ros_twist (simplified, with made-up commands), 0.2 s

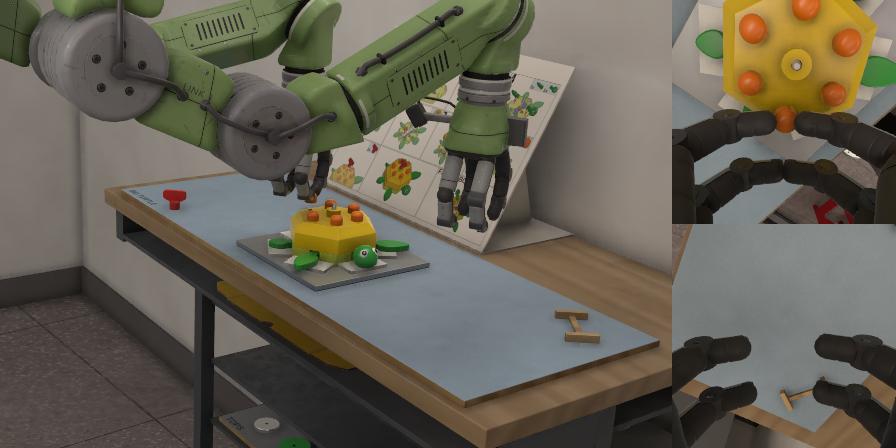R 495 -250 129, 0 0 -100, 84 54 0, 40, tips 19 -28 131, 18 28 131, -18 28 131, -18 -28 131. L 448 49 86, 1 0 -100, -79 -62 -1, 10, tips 18 14 131, 18 -13 131, -18 -6 128, -18 7 128. Base. Camera -344 -1142 522, 55 77 -31, 82 -57 5

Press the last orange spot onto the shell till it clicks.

right_twist: {linear: {x: 0.000, y: 0.000, z: 0.000}, angular: {x: 0.00, y: 0.00, z: 0.00}}
right_gripper: {position: 0.040}
right_thumb: {thumb_x: 0.000, thumb_y: 0.000, thumb_z: 0.000}
right_index: {index_x: 0.000, index_y: 0.000, index_z: 0.000}
right_middle: {middle_x: 0.000, middle_y: 0.000, middle_z: 0.000}
right_ring: {ring_x: 0.000, ring_y: 0.000, ring_z: 0.000}
left_twist: {linear: {x: -0.004, y: -0.007, z: -0.005}, angular: {x: 0.00, y: 0.00, z: -0.05}}
left_gripper: {position: 0.000}
left_thumb: {thumb_x: 0.000, thumb_y: 0.000, thumb_z: 0.000}
left_index: {index_x: 0.000, index_y: 0.000, index_z: 0.000}
left_middle: {middle_x: 0.000, middle_y: 0.000, middle_z: 0.000}
left_ring: {ring_x: 0.000, ring_y: 0.000, ring_z: 0.000}
cmd_vel: {linear: {x: 0.000, y: 0.000}, angular: {z: 0.00}}
